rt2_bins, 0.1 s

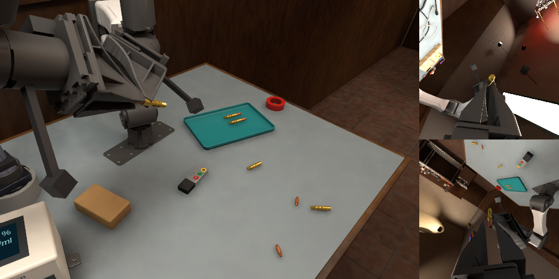R 293 110 307, 6 92 -39, -70 -24 -67, 19. L 286 142 294, 60 -79 14, 34 40 85, 9. Camera 584 -111 527, -46 64 -62, 79 62 5

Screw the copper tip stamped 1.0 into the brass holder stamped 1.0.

0 128 128 128 119 90 149 189 128 128 128 128 128 128 240
